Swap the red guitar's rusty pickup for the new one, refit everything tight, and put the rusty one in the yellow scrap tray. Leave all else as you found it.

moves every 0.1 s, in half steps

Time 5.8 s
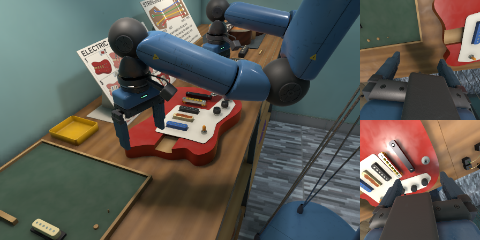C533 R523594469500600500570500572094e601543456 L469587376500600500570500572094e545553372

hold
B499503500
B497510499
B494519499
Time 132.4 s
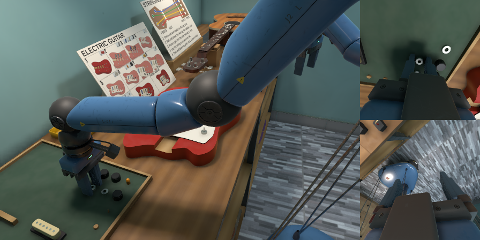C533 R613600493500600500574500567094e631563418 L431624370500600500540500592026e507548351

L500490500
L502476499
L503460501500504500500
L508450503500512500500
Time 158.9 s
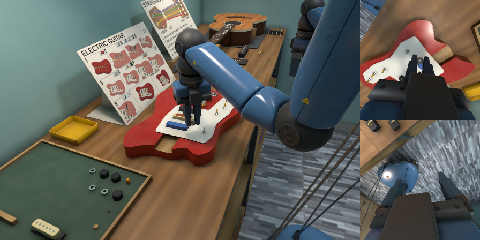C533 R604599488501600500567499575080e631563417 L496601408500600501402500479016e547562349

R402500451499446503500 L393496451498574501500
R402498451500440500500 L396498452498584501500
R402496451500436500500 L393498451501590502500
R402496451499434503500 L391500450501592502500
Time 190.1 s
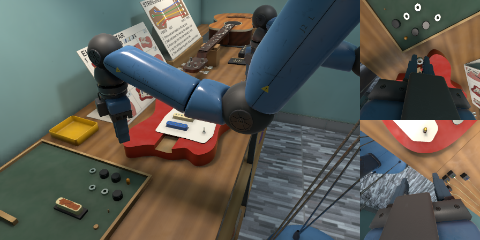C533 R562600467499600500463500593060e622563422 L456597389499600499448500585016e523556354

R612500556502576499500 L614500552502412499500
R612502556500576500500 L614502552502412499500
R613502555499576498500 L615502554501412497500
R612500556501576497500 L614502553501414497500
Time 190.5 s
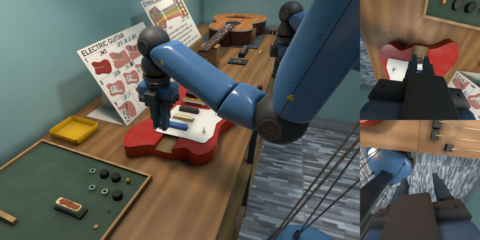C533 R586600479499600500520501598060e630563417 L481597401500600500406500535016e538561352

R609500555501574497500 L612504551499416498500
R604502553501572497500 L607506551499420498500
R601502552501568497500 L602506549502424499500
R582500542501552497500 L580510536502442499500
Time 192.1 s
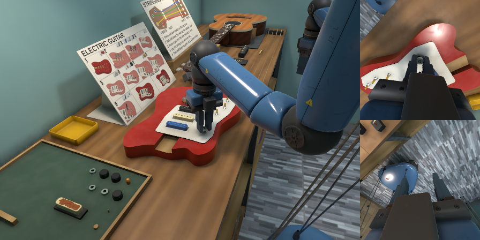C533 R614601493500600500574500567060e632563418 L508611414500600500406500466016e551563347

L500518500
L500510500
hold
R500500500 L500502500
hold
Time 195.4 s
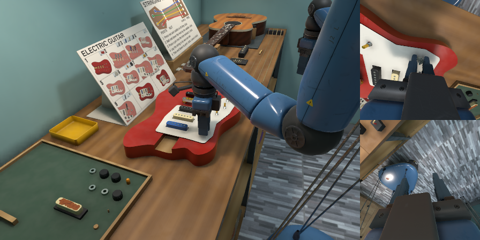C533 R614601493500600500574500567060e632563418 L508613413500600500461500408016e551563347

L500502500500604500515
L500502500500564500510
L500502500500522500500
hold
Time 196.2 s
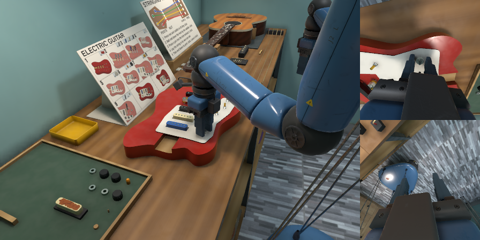C533 R614601493500600500574500567060e632563418 L508613414500600500434500425026e551563347

L500498500500414500500
L500500500500394500500
L500500500500390500500
L500500500500392500500
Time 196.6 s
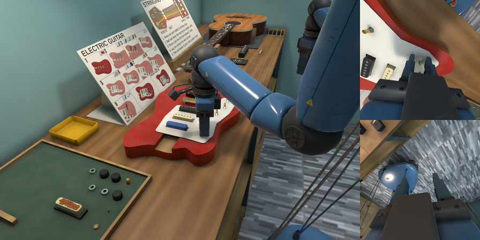C533 R614601493500600500574500567060e632563418 L508613414500600500498500400026e551563347

L500498500500392500500
L502498499500390500500
L502500499500392500500
L500500500500392500500
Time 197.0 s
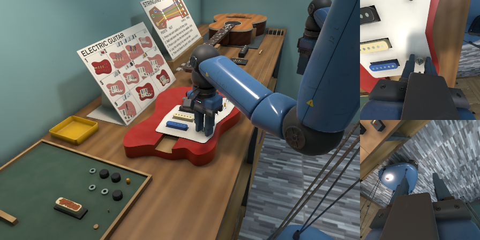C533 R614601493500600500574500567060e632563418 L508613414500600500579500439026e551563346

L500500500500390500500
L500500500500390500500
L500500500500392500500
L500498500500392500500
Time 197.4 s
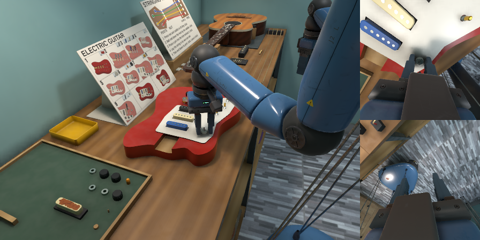C533 R614601493500600500574500567060e632563418 L508613414500600500598500518026e551563346

L500498500500392500500
L499500498500392500500
L499500498500390500500
L500500500500390500500
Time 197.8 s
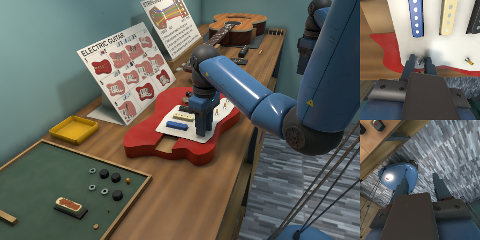C533 R614601493500600500574500567060e632563418 L508613413500600500552501585026e551563346

L500500500502392499500
L500498500502392499500
L500498500500390500500
L500500500500392500500
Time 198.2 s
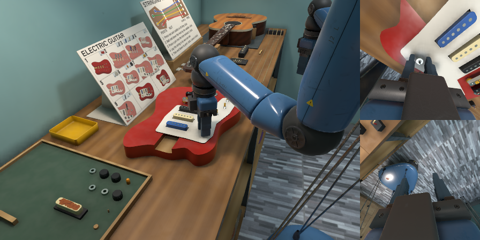C533 R614601493500600500574500567060e632563418 L508613414500600500472500596026e551563346

L502500499500392500500
L502500499500390500500
L500500500500392500500
L500500500500392500500
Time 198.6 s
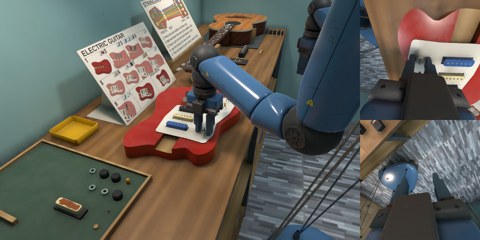C533 R614601493500600500574500567060e632563418 L508613413500600500415500553026e551563346

L500498500500390500500
L500498500500392500500
L500498500500400500500
L500500500500438500500
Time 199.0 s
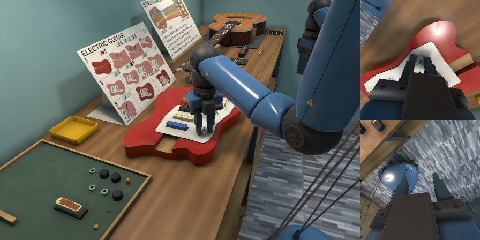C533 R614601493500600500574500567060e632563418 L508612413500600500405500469026e551563347

L500500500500478500500
hold
L500500500500500500473
hold
hold
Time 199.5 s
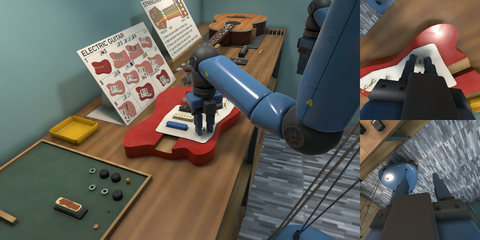C533 R614601493500600500574500567060e632563418 L508613414500600500406500465026e551563347

hold
hold
hold
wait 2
L500498500500548500500
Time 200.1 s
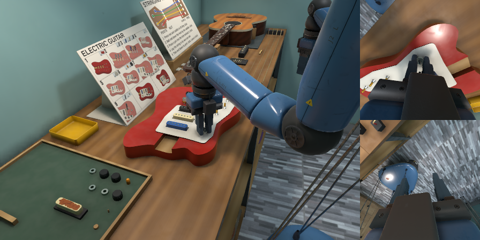C533 R614601493500600500574500567060e632563418 L508613414500600500406500465016e551563347

L500498500500594500500
L500498500502606499500
L500498500502608499500
L500498500500610500500
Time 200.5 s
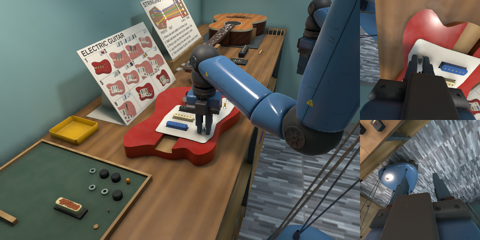C533 R614601493500600500574500567060e632563418 L508613414500600500408500540016e551563347

L500498500500610500500
L500498500500608500500
L500498500500608500500
L500498500500610500500
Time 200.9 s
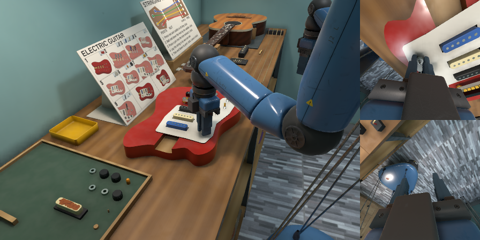C533 R614601493500600500574500567060e632563418 L508613413500600500459500591016e551563347

L500498500500608500500
L500498500500608500500
L500498500500610500500
L500498500500610500500
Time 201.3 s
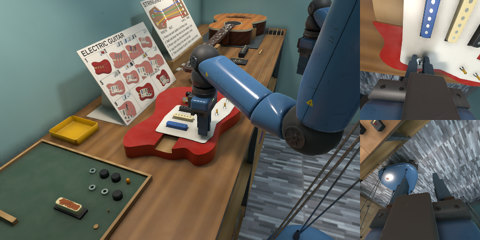C533 R614601493500600500574500567060e632563418 L508613413500600500540500592016e551563347

L500498500500608500500
L500498500500608500500
L500498500500608500500
L500498500500608500500
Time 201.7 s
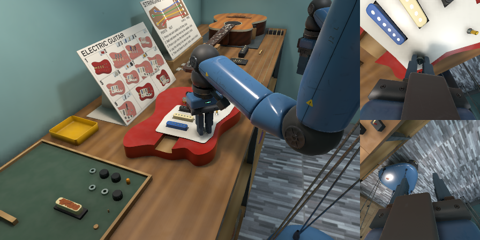C533 R614601493500600500574500567060e632563418 L508613413500600500595500532016e551563347

L500498500500610500500
L500498500500610500500
L500498500500608500500
L500498500500608500500
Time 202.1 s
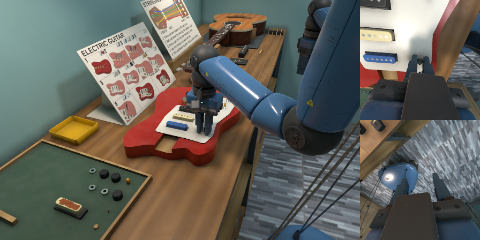C533 R614601493500600500574500567060e632563418 L508613413500600500582500442016e551563346

L500498500500610500500
L500498500500610500500
L500498500500608500500
L500498500500608500500
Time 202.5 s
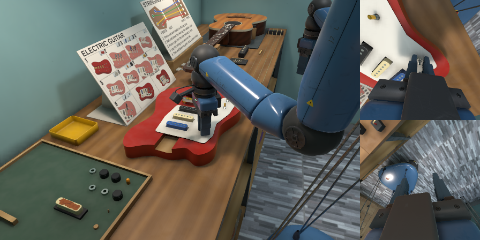C533 R614601493500600500574500567060e632563418 L508613413500600500512500401016e551563346

L500500500500608500500
L502498499500610500500
L502498499500602500515
L502498499500562500510
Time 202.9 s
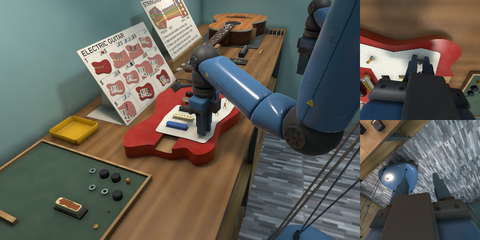C533 R614601493500600500574500567060e632563418 L508613414500600500436500423016e551563346

L500498500500522500500
hold
L500500500500492500500
L500500500500452500500
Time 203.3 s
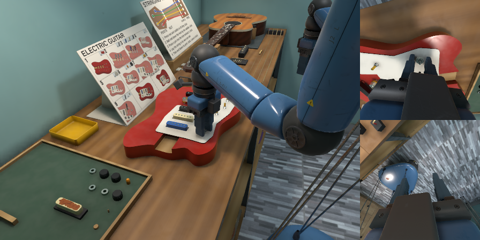C533 R614601493500600500574500567060e632563418 L508613414500600500430500428026e551563346

L500500500500412500500
L502500499500394500500
L502500499500392500500
L500500500500392500500
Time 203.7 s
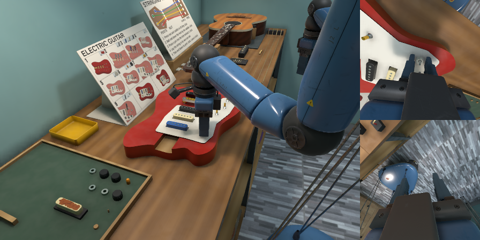C533 R614601493500600500574500567060e632563418 L508613414500600500497500400026e551563346

L500500500500390500500
L500500500500390500500
L499500498500392500500
L499498498500392500500
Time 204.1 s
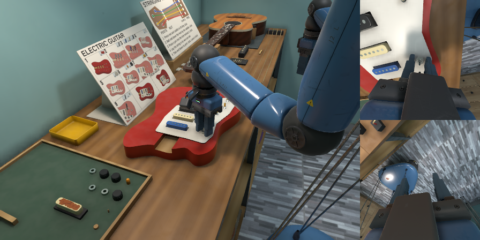C533 R614601493500600500574500567060e632563418 L508613414500600500565500424026e551563346

L500498500500390500500
L500500500500390500500
L500500500502392499500
L500500500502392499500
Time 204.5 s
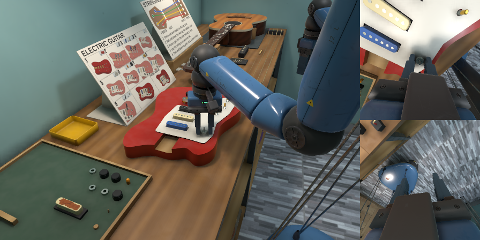C533 R614601493500600500574500567060e632563418 L508613413500600500600500497026e551563346

L500500500499392498500
L500500500499390498500
L500498500500390500500
L502498499500392500500
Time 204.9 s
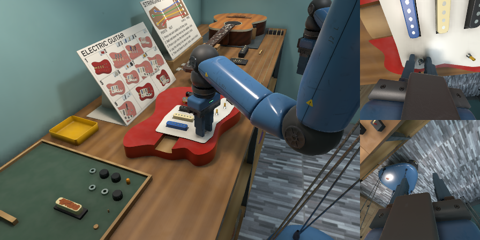C533 R614601493500600500574500567060e632563418 L508613413500600500569500573026e551563347

L502500499500392500500
L500500500500392500500
L500500500500390500500
L500500500500390500500
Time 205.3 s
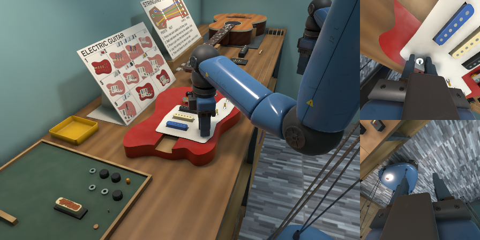C533 R614601493500600500574500567060e632563418 L508613413500600500493500600026e551563346

L500500500500392500500
L500498500500392500500
L500498500500392500500
L500500500500390500500
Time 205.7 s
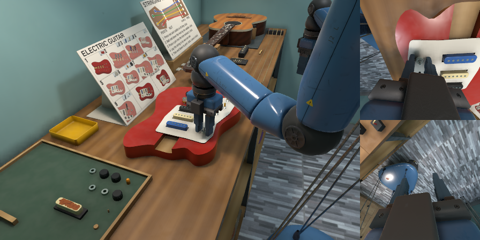C533 R614601493500600500574500567060e632563418 L508613414500600500415500553026e551563347

L500500500500390500500
L500500500500392500500
L500500500500400500500
L500500500500438500500
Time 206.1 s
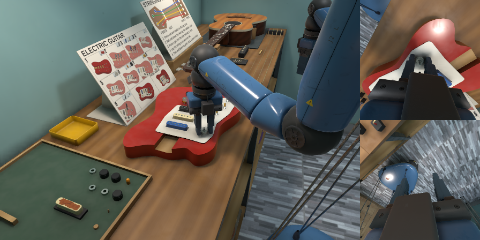C533 R614601493500600500574500567060e632563418 L508613414500600500403500475026e551563347

L500498500500478500500
hold
L500500500500502500473
hold
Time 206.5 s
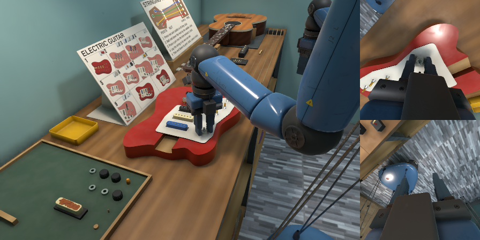C533 R614601493500600500574500567060e632563418 L508613414500600500406500465026e551563347

hold
hold
hold
hold
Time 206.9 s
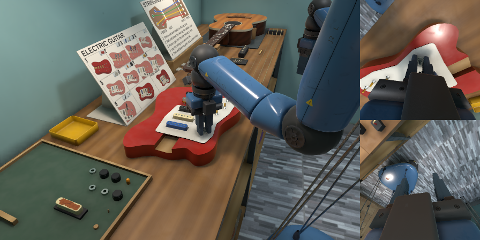C533 R614601493500600500574500567060e632563418 L508613414500600500406500466016e551563347

hold
hold
L502498499500546500500
L502498499500592500500
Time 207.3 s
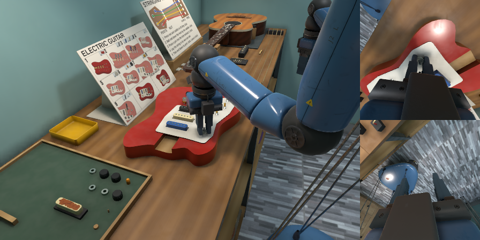C533 R614601493500600500574500567060e632563418 L508613414500600500401500490016e551563347

L500498500500606500500
L500498500500608500500
L500498500500610500500
L500498500500610500500
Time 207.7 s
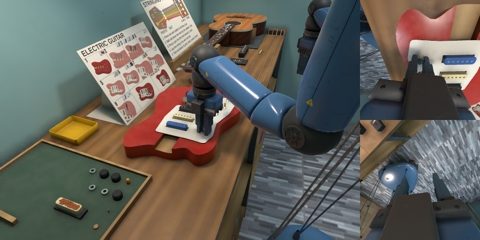C533 R614601493500600500574500567060e632563418 L508613414500600500425500567016e551563347

L500498500500608500500
L500498500502608499500
L500498500502608499500
L500498500500608500500
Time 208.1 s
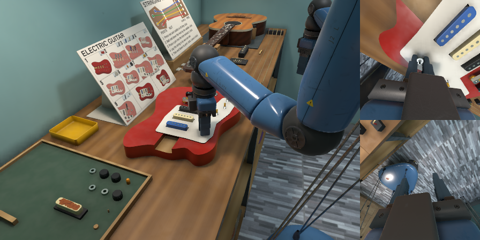C533 R614601493500600500574500567060e632563418 L508613413500600500499500600016e551563346

L500498500500610500500
L500498500500610500500
L500500500501608502500
L500500500501608502500
